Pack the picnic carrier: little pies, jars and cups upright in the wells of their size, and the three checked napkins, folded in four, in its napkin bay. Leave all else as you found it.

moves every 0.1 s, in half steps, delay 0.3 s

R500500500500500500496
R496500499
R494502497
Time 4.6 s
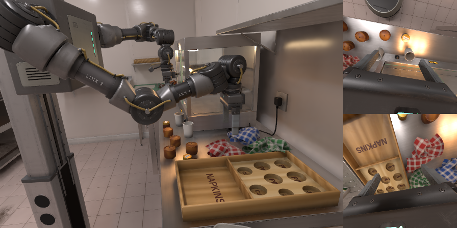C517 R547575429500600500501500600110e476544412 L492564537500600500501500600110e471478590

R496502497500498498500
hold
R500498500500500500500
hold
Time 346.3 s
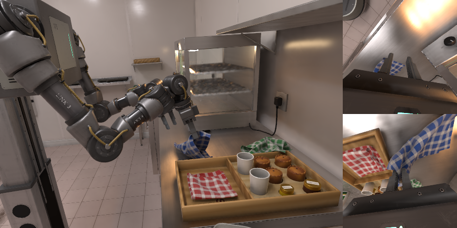C517 R517587439531595502494500600012e442568398 L494599503530595501578475558036e406574512

L509524455505526510500
L510528451504526512500
L510528451504526512500
L509528455503526510500
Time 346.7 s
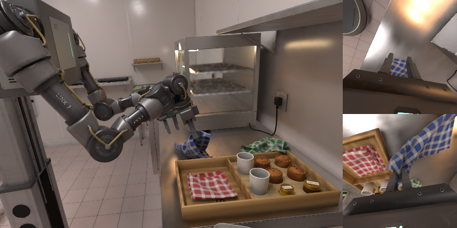C517 R517587439531595502494500600012e442568398 L496603496524597503589477540036e412572511

L507528460503522510500
L505524472502514505500
L505520485
L502520494
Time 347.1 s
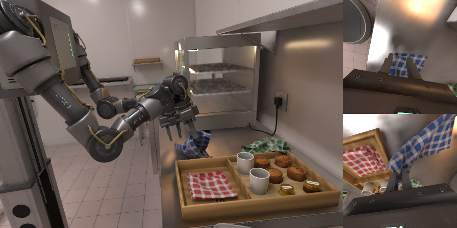C517 R517587439531595502494500600012e442568398 L498609485515599502597484520036e417569507

L501518496
L501514496
L503510497
hold
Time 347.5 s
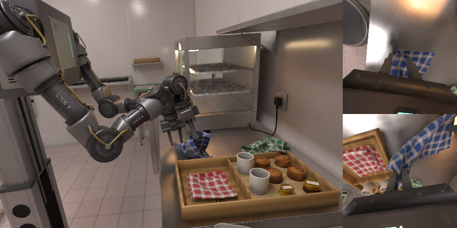C517 R517587439531595502494500600012e442568398 L499614482514599503598486516036e420567507

L500502500
hold
hold
hold
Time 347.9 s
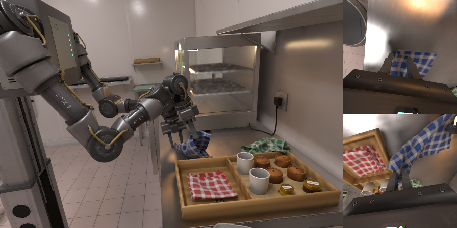C517 R517587439531595502494500600012e442568398 L499616482514599503598486516036e421567508

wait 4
L500500500500500500492
hold
L498500499
hold
L498500499500500500492
hold
L498502499500500500492
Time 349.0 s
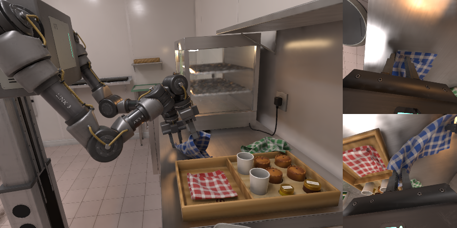C517 R517587439531595502494500600012e442568398 L499616482514599503598486516028e420567508

hold
L497502501
hold
L497500501500500500496
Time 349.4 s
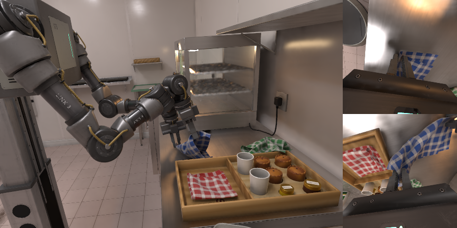C517 R517587439531595502494500600012e442568398 L499616481514599503598486516012e420568508

hold
L498502499500500500495
hold
hold
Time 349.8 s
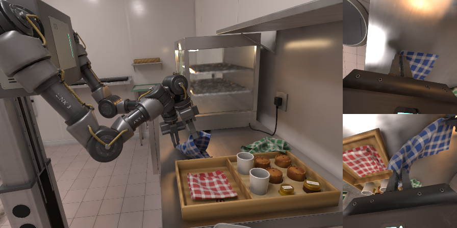C517 R517587439531595502494500600012e442568398 L499616482514599503598486516006e420568508

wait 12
R497504503 L498500506
R495512509501500504500 L495500513500502500500
R491520514500500506500 L495498521500504500500
R490524518499500508500 L494496525501506498500
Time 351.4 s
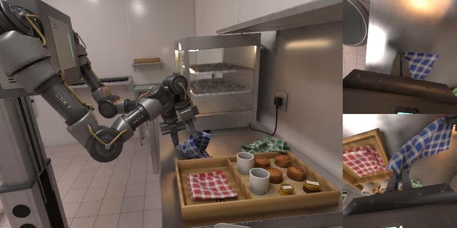C517 R517587439531595502494500600012e442568398 L498616481514599503598486516002e420568508

R488526521499500508500 L492496529
R488526521499500508500 L492496529501504498500
R489528520499500508500 L493496527499506497500
R489528520501500509500 L493496527499506497500
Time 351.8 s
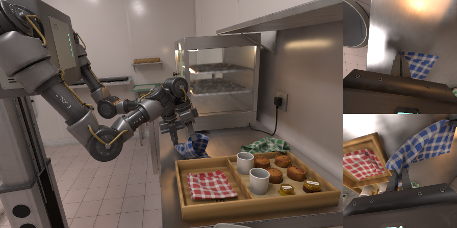C517 R516590442527596501494500600012e442568400 L497616485515599502598485514002e418569509

R489528520501500509500 L493496527501504498500
R490528518499500508500 L494496525501504496500
R490528518499500508500 L494500525501504498500
R490528518499500508500 L494500525501506498500
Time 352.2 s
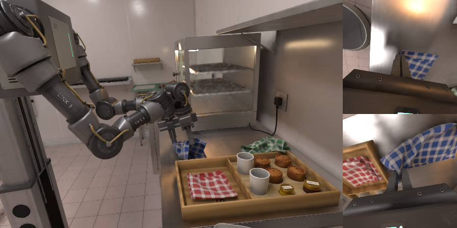C517 R513596446521598501495500600012e441568404 L496615491517599501598483510002e414571510

R492528518499500508500 L494500523501506498500
R492528518499500508500 L495502521501504498500
R492528518501500509500 L494502523501504498500
R492528518499500508500 L492500523501506498500
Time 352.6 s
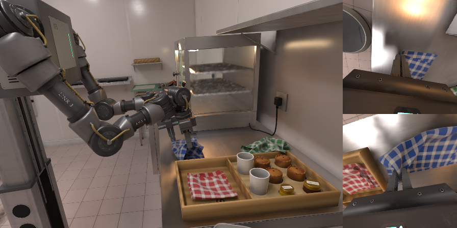C517 R511602450515599501495500600012e440567407 L495615496518598501598482507002e412572512

R492528516499500508500 L492500523501506498500
R492526516499500508500 L493500521501504498500
R493522515500500506500 L495502520501504498500
R494518511501500504500 L497502514
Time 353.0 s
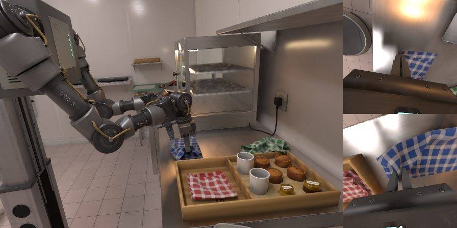C517 R510608453509600500495500600012e441566411 L493615501520598501598480503002e409573513

L497500508
hold
hold
R498500499
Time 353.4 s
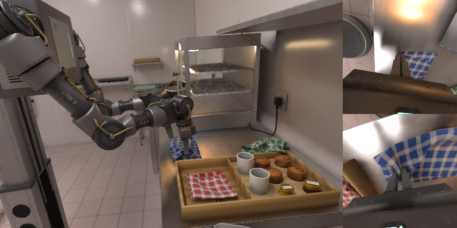C517 R508612456505600500495500600012e441565414 L492615505521598500598479501002e408574514

hold
hold
hold
hold
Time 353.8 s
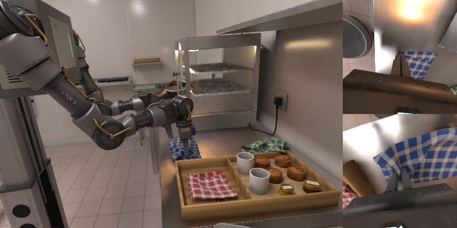C517 R508613456504600500495500600012e441565414 L492615505521598501598479501002e407574514

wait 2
R507500504 L499500502
R513502506 L499500504
R516502510 L496502505
R515502507
R509500505
L499500502
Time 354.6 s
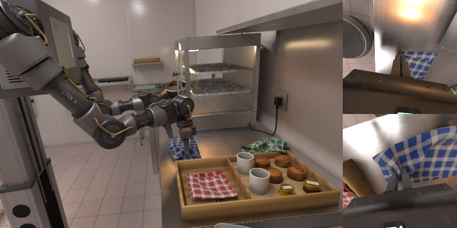C517 R509613457504600500495500600012e442564415 L492615506521598501598479501002e407574514

hold
hold
hold
R499500496500500500509 L500498500500500500510
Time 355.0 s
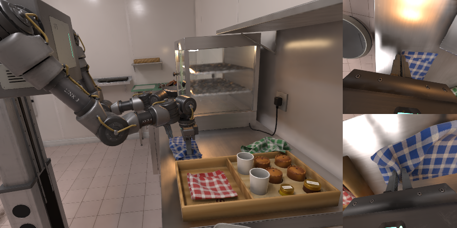C517 R511614458504600500495500600012e444563416 L492615506521598501598479501002e407574514

R501498492500500500520 L500498500500500500516
R500496487 L503496499
R501496484500500500525 L503494499500500500509
R501492484 L504490499501500498500
R499486483500500500505 L507486498503500497500
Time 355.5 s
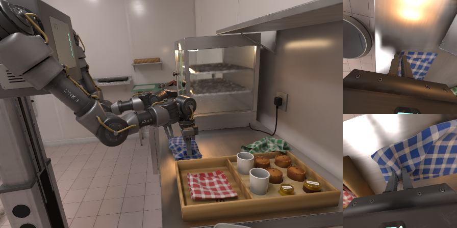C517 R511613458504600500495500600022e444563416 L492615506521598500598479501016e407574514

R499476485499500496500 L511478498507500492500
R499468485500500494504 L514470496508500488496
R498462487500500494500 L516466497509500486500
R498462487500500494500 L516466497511500487495
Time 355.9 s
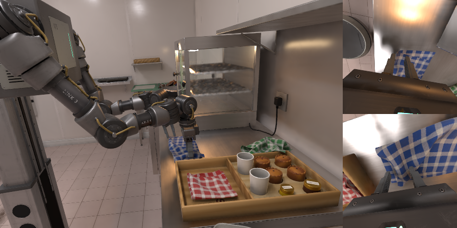C517 R512612454504600500495500600051e443564414 L493613506522598501598478501025e407574514

R499470489500500494500 L514472496508498490500
R501480492 L510480497504498493500
R499490496 L505490498503500497500
hold
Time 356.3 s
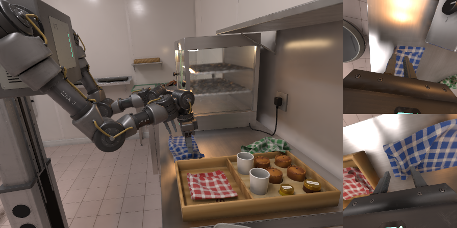C517 R511604451509600501495500600055e442566411 L496607505531595508595469499020e409573519

hold
hold
hold
hold
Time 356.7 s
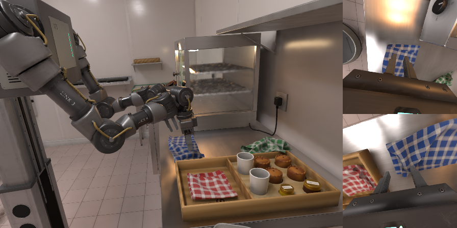C517 R511602450510599501494500600055e442566409 L497604505534594511594466498020e410573522

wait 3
R504500499 L511502499501500498497
R510502501501500498495 L522506497499498496492
R518504502 L535510495499498496500
R522506503501500498491 L544514494499498496488
R525506502499500497500 L551514494
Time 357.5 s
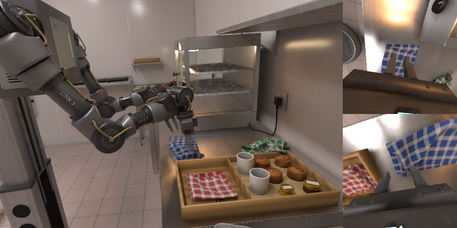C517 R511602450510599501494500600055e442566410 L498604505534593511594466498020e410572522

R525506502499500496495 L551514494499498496494
R523506501 L549514491500498494500
R521504501 L547514493500498494500
R516504501501500498500 L535516495
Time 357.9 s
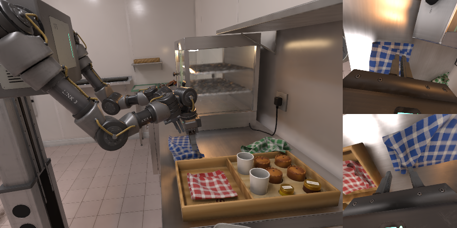C517 R516603451512599500494500600041e444564410 L508607504537592511593463500000e418569527

L522516499501500498500
R502500501 L511516499501500498500
R500498500 L506514500
L506514500
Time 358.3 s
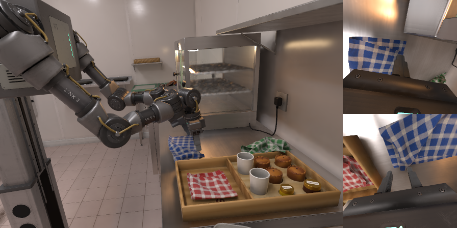C517 R520604451514599501494500600041e447563411 L516611502539591512592460501000e426564529

L506514500
L504512499
L503508499
hold
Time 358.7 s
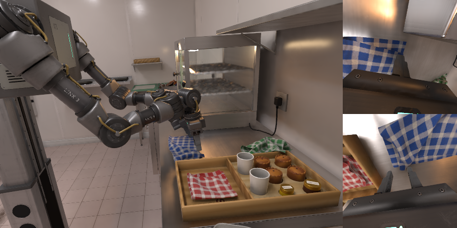C517 R520604451514599501494500600041e447563411 L518614502540591512591460501000e428562530

L500502500
hold
hold
L499502504
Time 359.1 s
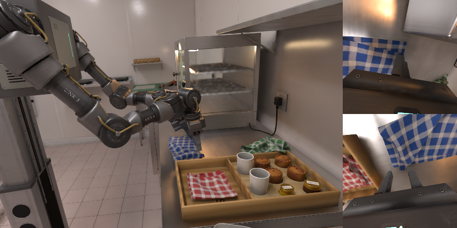C517 R520604451514599501494500600041e447563411 L519615502540591512591460501000e428562530

L499502508
L498502512
L499502515
L499502516
L498502518
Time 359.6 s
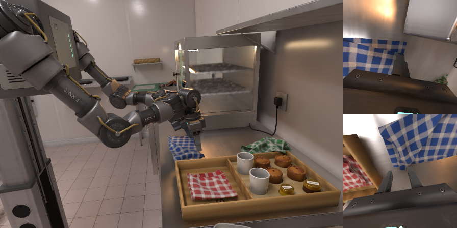C517 R520604451514599501494500600041e447563411 L519615503540591512591459501000e428562530

L498502518
L498502518
L498502518
L499502516
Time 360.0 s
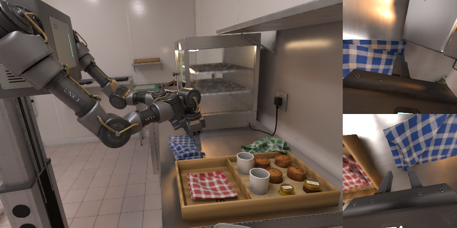C517 R520604451514599501494500600041e447563411 L518615506540591512591459501000e427562532

L500502513
L501502511
hold
hold
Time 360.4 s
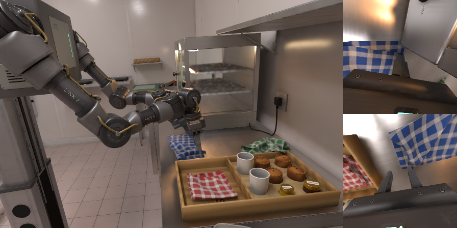C517 R520604451514599501494500600041e447563411 L518615509540591512591459501000e426563533

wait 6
R501508498498500499500
R501518496
R503530492496500501500
R506538489494500500500
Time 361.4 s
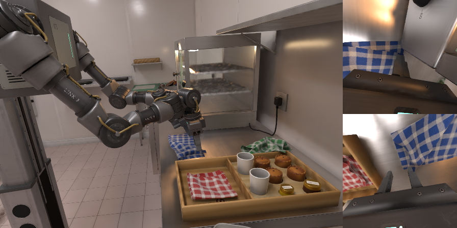C517 R520604451514599501494500600041e447563411 L518615511540591512591459501000e426563534

R505536491494500500500 L500500500
R502530494496500499500
R501524498
R501520498
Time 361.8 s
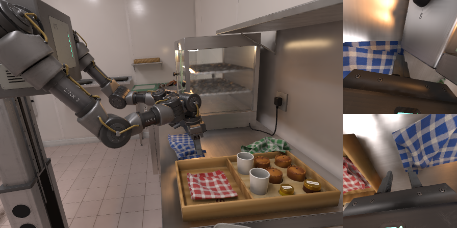C517 R521610450514599498494503600041e447563410 L518615511540591512591459501000e426563534

R500514500
R500510500
hold
hold
